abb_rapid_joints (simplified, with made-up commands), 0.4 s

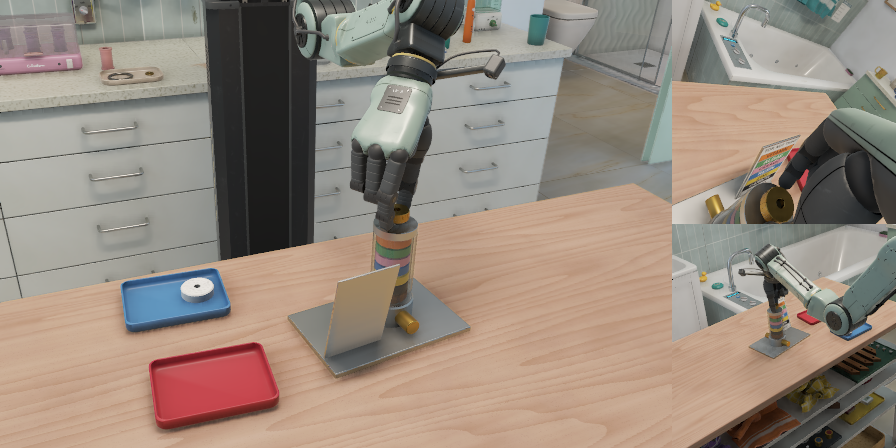R joints -8 32 81 -28 -88 47, 755 14 1028, 0 1 -100, 72 -69 0, 22, tips 19 27 148, 20 85 150, 8 52 89, -14 48 79. Torso joints 769. Camera 1489 -292 1438, -84 26 -48, 28 96 3
MoveAbsJ [-8.2,32.3,80.6,-27.9,-88.1,47.0], v10, fine, tool0;
g_MoveTo 22.1;
Set_thumb [19.2,27.5,148.3];
Set_index [20.0,85.1,150.2];
Set_middle [7.5,52.2,88.9];
Set_ring [-13.7,48.2,79.2];
Set_torso [769.2];

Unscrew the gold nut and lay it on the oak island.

MoveAbsJ [-11.7,42.8,61.2,-38.0,-101.2,81.3], v200, fine, tool0;
g_MoveTo 21.8;
Set_thumb [19.3,26.8,148.3];
Set_index [19.8,84.7,150.1];
Set_middle [7.9,52.0,88.7];
Set_ring [-13.7,48.4,78.6];
